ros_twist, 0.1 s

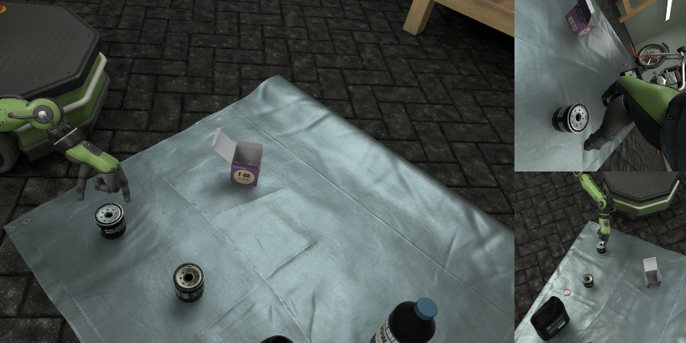R 368 -402 135, 1 -45 -89, 100 3 0, 63, tips 15 -6 124, 16 100 125, 6 44 74, -10 40 66. Camera 664 -1007 930, 6 67 -74, 100 2 9

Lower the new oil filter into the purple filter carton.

twist: {linear: {x: 0.002, y: -0.011, z: -0.084}, angular: {x: -0.01, y: 0.00, z: 0.17}}
gripper: {position: 0.063}
thumb: {thumb_x: 0.000, thumb_y: 0.000, thumb_z: 0.000}
index: {index_x: 0.000, index_y: 0.000, index_z: 0.000}
middle: {middle_x: 0.000, middle_y: 0.000, middle_z: 0.000}
ring: {ring_x: 0.000, ring_y: 0.000, ring_z: 0.000}
